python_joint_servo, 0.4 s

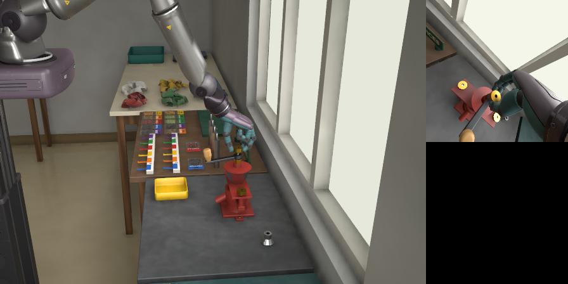R joints 14 68 16 91 3 -12 -29, 628 20 218, 0 -1 -100, 98 21 0, 23, tips 15 27 124, 24 66 125, 6 66 125, -10 40 58, -21 40 52. Torso joints 972. Base. Camera 423 -1215 751, 10 92 -38, 99 -10 0
arm.servo_j([0.253, 1.183, 0.285, 1.583, 0.061, -0.214, -0.498])
arm.gripper.move(0.023)
arm.move_thumb(0.015, 0.027, 0.124)
arm.move_index(0.024, 0.066, 0.125)
arm.move_middle(0.006, 0.066, 0.125)
arm.move_ring(-0.010, 0.040, 0.058)
arm.move_little(-0.021, 0.040, 0.052)
torso.move(0.972)
base.move(0.000, 0.000, 0.000)

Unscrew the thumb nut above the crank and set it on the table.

arm.servo_j([0.301, 1.054, 0.320, 1.723, 0.026, -0.208, -0.499])
arm.gripper.move(0.009)
arm.move_thumb(0.016, 0.038, 0.121)
arm.move_index(0.023, 0.061, 0.124)
arm.move_middle(0.006, 0.061, 0.123)
arm.move_ring(-0.010, 0.041, 0.057)
arm.move_little(-0.021, 0.040, 0.051)
